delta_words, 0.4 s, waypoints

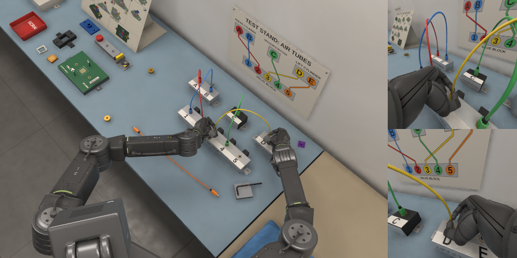R 265 1174 673, -46 73 50, 73 -1 68, 0, tips 17 29 90, 16 47 90, 6 37 58, -8 35 51, -18 34 46. L 70 1173 696, 66 73 16, 23 0 -97, 0, tips 16 -29 90, 16 -44 91, 6 -36 57, -8 -35 50, -18 -34 46. Base. Camera 1235, -1 86 51, 100 1 0

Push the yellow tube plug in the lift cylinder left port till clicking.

R right 12 up 21 near 12 tipaway 0 open 1t501499500i500501499m500500501r500500500l500500500 L left 17 up 22 near 5 tipaway 0 open 8t498507502i499489501m500500502r500502504l500500501 B500500500
